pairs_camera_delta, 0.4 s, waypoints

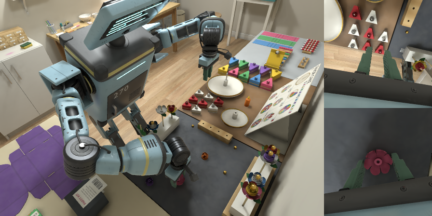R 70 298 818, 7 73 68, -61 58 -55, 55. L 228 -159 978, 7 72 69, -64 56 -52, 24. Base. Camera 819, -7 -73 -68

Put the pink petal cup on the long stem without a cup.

R: position x=-71 y=-125 z=-10 rotation rx=-0.1 ry=-2.1 rz=-2.0 grip=-2 | L: position x=+0 y=+0 z=+0 | base forward=+0 left=+0 turn_left=+0.0
